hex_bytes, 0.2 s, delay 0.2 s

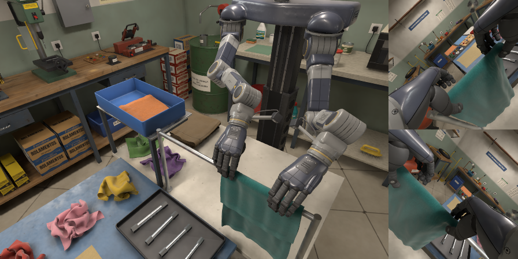R 89 513 483, -11 97 -22, -43 -24 -87, 18, tips 16 28 125, 21 63 127, 4 59 127, -12 56 123, -28 53 109. L 207 513 380, -19 97 -12, 81 23 54, 54, tips 15 -12 125, 21 -82 126, 4 -82 125, -13 -82 122, -27 -84 109. Base. Camera 845, -3 58 81, 100 5 0

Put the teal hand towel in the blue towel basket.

800800800800800800F6D8008008008008008008008008008008008008008008008008008008008008008987FF7C18007FF83E80A7FF8418017FF83C8018038477FC800800800
